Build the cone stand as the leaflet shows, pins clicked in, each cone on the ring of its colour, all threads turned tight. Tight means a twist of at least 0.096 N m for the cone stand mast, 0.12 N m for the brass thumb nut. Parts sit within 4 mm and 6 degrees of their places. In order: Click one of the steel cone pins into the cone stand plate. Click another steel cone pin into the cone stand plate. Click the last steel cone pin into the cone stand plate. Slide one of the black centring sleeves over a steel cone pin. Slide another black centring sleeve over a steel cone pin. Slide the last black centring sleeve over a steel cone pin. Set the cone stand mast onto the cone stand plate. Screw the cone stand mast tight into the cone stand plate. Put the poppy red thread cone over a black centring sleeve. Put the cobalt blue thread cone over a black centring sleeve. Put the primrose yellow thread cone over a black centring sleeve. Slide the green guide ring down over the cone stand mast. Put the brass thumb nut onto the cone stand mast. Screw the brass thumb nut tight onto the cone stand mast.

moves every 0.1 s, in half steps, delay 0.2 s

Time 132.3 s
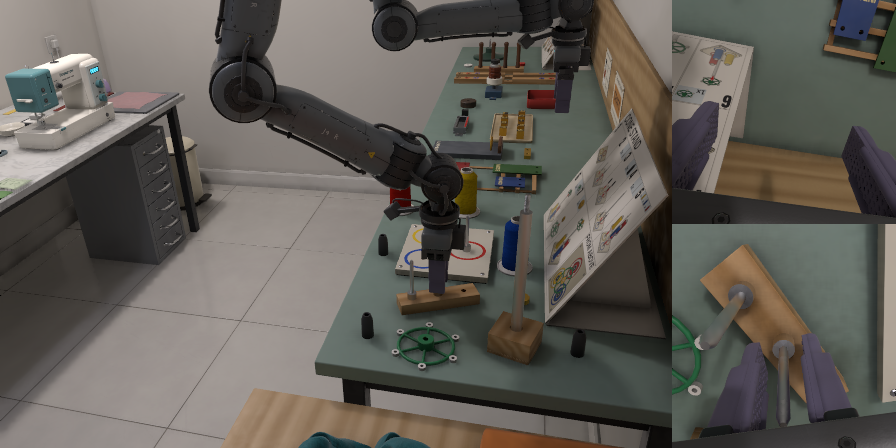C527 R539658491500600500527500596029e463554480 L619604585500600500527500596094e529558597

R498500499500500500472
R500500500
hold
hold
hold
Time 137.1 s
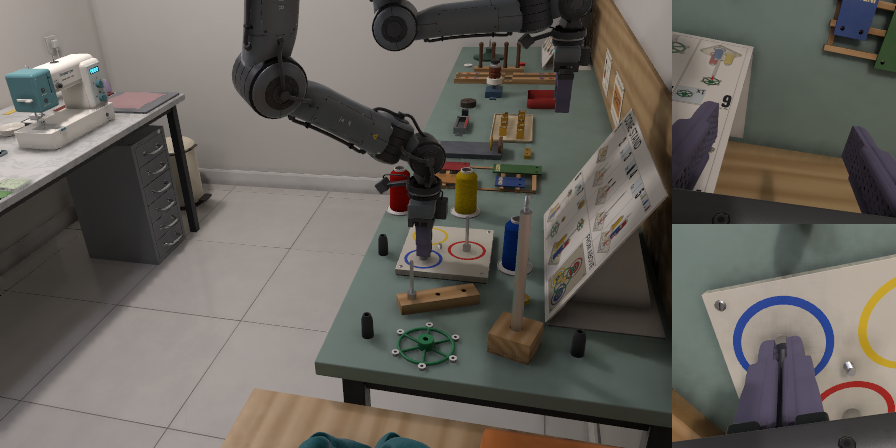C527 R536660526500600500527500596015e472556488 L619604585500600500527500596094e529558597

R498498499
R500486500500496500500
R500470500500492500500
R501444498500488500500
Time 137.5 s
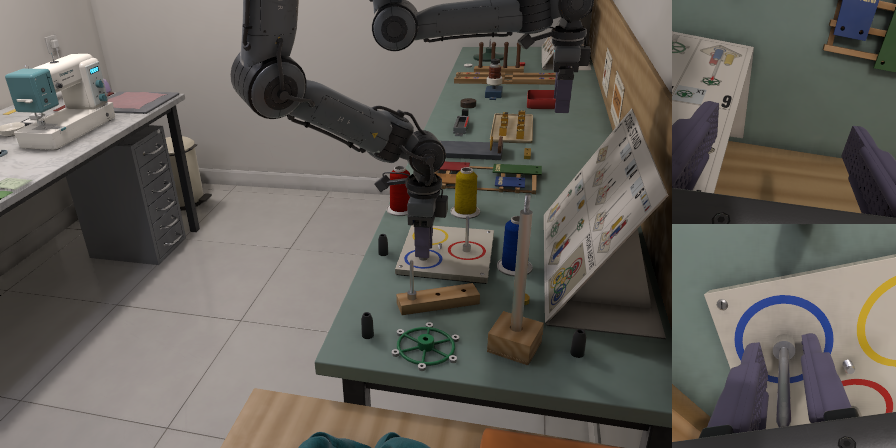C527 R536659526500600500526500596029e472556488 L619604585500600500527500596094e529558597

R501418498500484500500
R501404498500480500500
R499402496500476500500
R496404484499472502500
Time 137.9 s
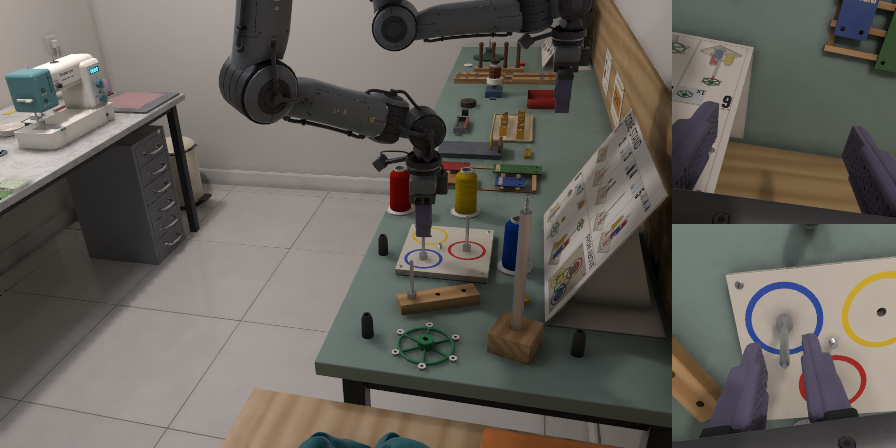C527 R536644526500600500516500599029e469556481 L618605585500600500527500596094e529558597

R492416469499470502500
R487458444500472500500
R481500426500476500500
R478530415499478502500
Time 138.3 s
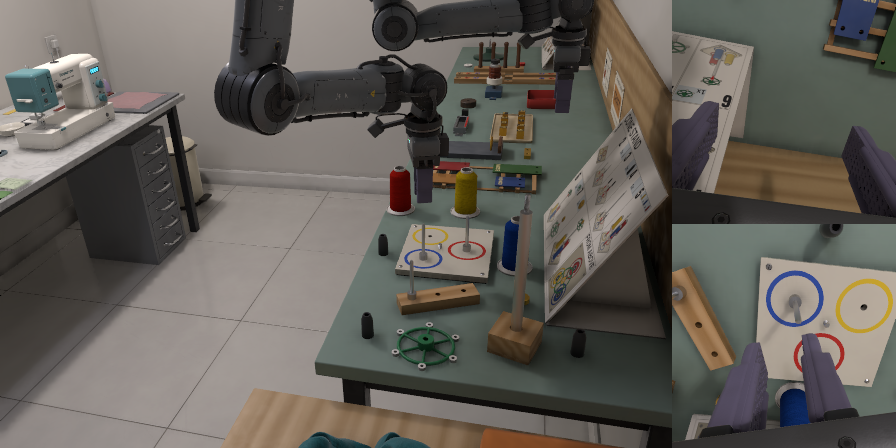C527 R535625521500600500495500600029e470555465 L619604585500600500527500596094e529558597

R479542411500478500500
R479544413500480500500
R477542419500482500500
R484532437500486500500
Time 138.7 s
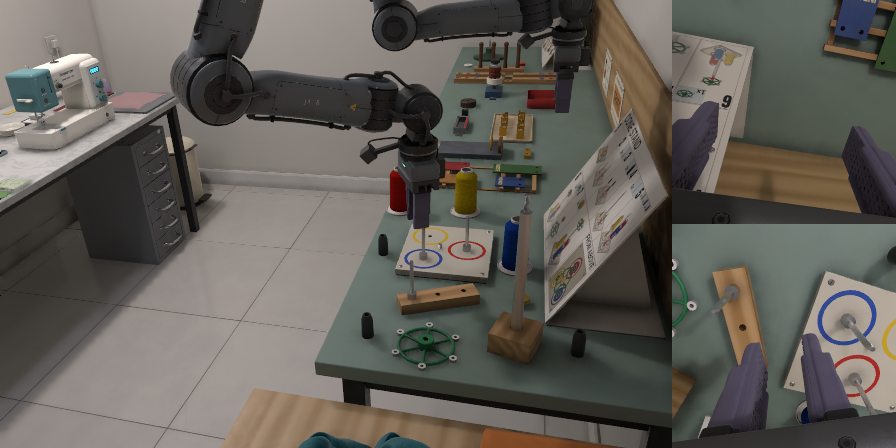C527 R530632503499600500478499598029e455550465 L619604585500600500527500596094e529558597

R489522457498490499500
R495512474498494499500
R498506485500496500500
hold
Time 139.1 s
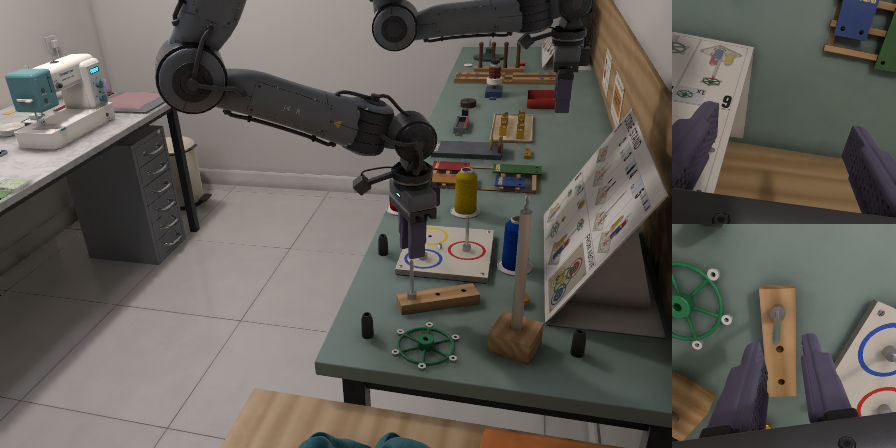C527 R527638490499600500469500595029e447547470 L619604585500600500527500596094e529558597

hold
R500500500
hold
R500502500
R500512500
R500526500e510504494
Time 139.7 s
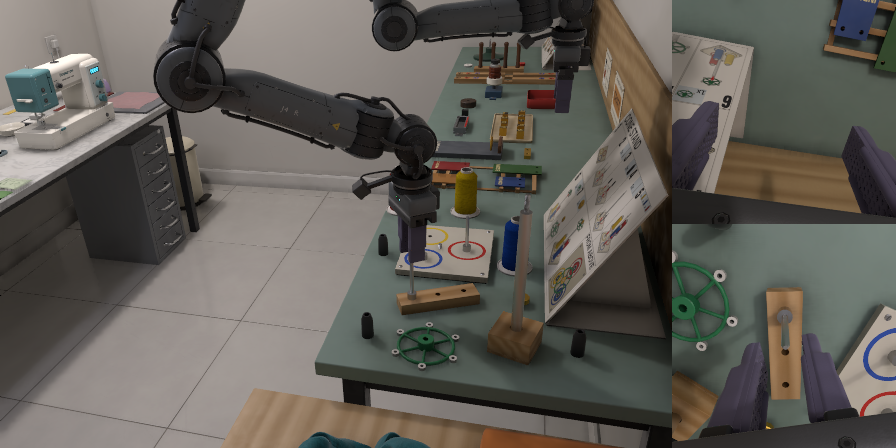C527 R527639489499600500467499595029e446547471 L619605585500600500527500596094e529558597

R500548500e519508499
R500566500e525514507
R501566502501500498500e526514511
R499554502
